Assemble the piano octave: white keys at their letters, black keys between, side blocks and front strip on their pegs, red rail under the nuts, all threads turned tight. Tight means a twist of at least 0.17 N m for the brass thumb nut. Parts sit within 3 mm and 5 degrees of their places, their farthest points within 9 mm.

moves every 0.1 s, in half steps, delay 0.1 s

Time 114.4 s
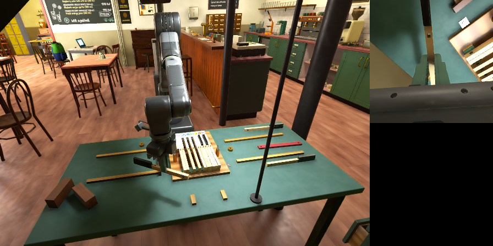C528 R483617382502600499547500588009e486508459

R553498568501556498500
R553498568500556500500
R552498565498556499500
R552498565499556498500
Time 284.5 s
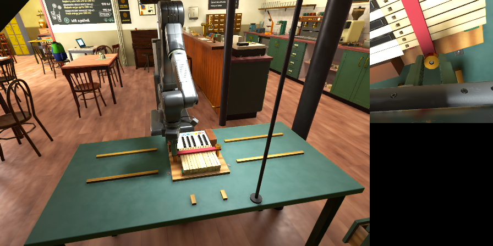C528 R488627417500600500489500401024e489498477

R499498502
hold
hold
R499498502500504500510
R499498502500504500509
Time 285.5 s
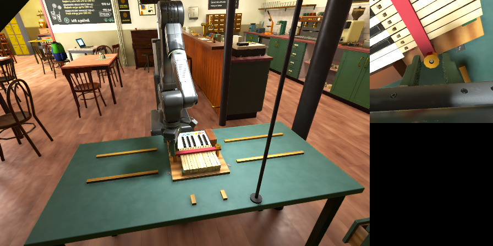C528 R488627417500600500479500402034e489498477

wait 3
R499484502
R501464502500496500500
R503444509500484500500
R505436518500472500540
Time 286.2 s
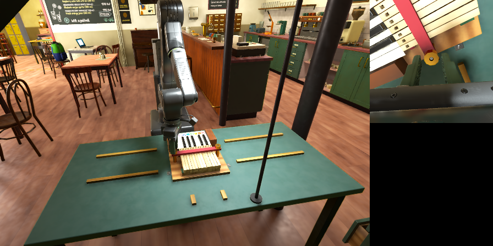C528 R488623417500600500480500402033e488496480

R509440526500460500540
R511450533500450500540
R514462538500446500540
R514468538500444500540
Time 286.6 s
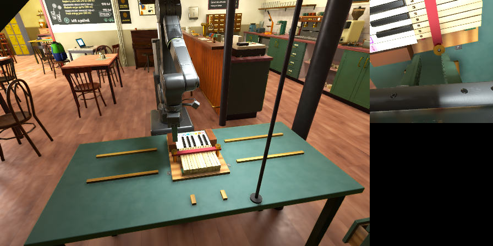C528 R490610422500600500509500400033e485492493

R514472538502444501540
R513474539502446501540
R515476542500446500540
R515478542501446498540
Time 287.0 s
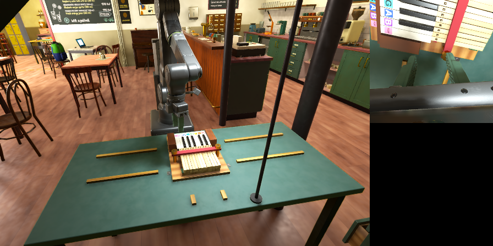C528 R493604430499600500549501413058e483490503

R517480542502446499537
R517480542500446500500
R517480542500446500500
R514482544502446501500
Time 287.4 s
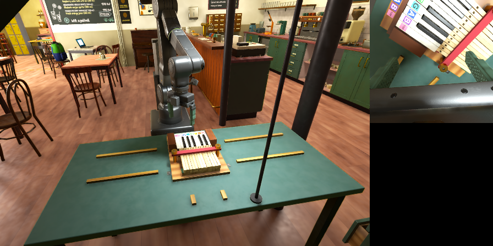C528 R497599440500600500580500440110e480488514

R515482542502446501500
R517482542500446500500
R518480545501446498500
R517478547501448498500
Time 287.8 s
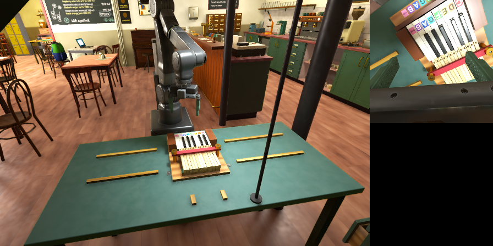C528 R500595449499600500598501478110e475488523

R517480547500456500500
R517482542502468501500
R511486533502482501500
R506490521500492500500
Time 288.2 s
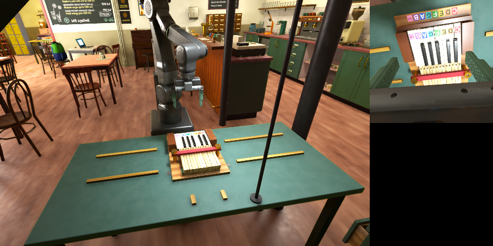C528 R504591459499600500599501511110e468489532

R503496509
R501500502
hold
hold
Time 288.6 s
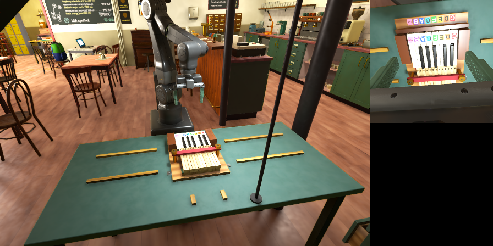C528 R505590462499600500599501515110e465490534

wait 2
R501500498
R501500496
R501500498500498500500
hold
R500500500
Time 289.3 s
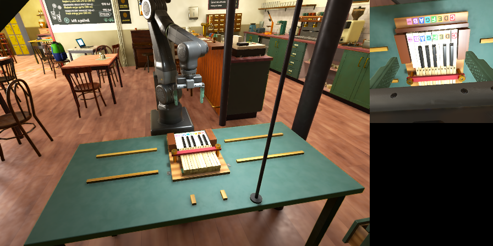C528 R505590462499600500599501516110e465490534

hold
hold
hold
hold
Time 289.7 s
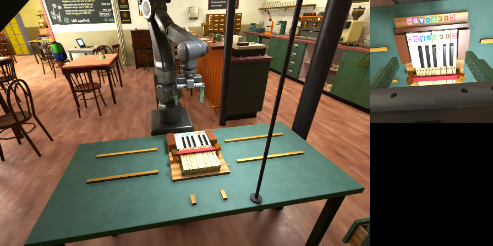C528 R505590462499600500599501516110e465490534

hold
hold
hold
hold
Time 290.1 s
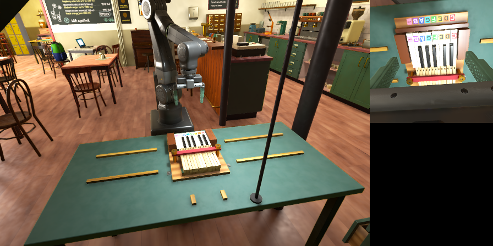C528 R505590462499600500599501516110e465490534

done
